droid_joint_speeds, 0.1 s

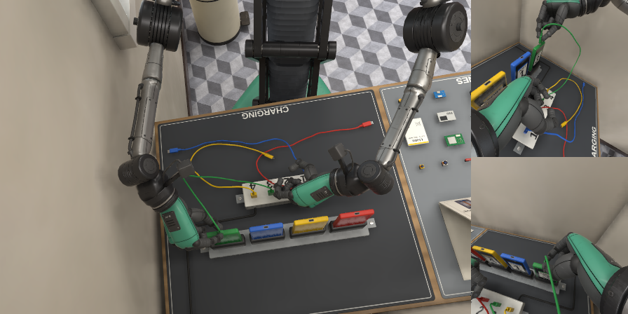R joints 45 14 -16 53 57 -61 -3, 641 -131 192, -11 55 -83, 98 18 -1, 0, tips 17 37 124, 16 55 125, 6 45 62, -10 43 56, -22 42 51. L joints 42 18 -45 56 94 -67 -9, 482 3 138, -59 -55 -60, -77 62 19, 12, tips 17 -28 106, 17 -66 108, 6 -43 74, -10 -40 66, -22 -39 60. Torso joints 390. Base. Camera 771 2 1021, -34 -13 -93, -10 99 -10

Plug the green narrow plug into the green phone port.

[0.03, -0.02, -0.01, -0.06, 0.00, 0.02, -0.02, 1.00, 0.000, 0.000, 0.000, 0.000, 0.000, 0.000, 0.000, 0.000, 0.000, 0.000, 0.000, 0.000, 0.000, 0.000, 0.000, 0.00, 0.00, 0.00, 0.01, 0.00, 0.00, 0.00, 0.87, 0.000, 0.000, 0.000, 0.000, 0.000, 0.000, 0.000, 0.000, 0.000, 0.000, 0.000, 0.000, 0.000, 0.000, 0.000, 0.000, 0.000, 0.000, 0.00]
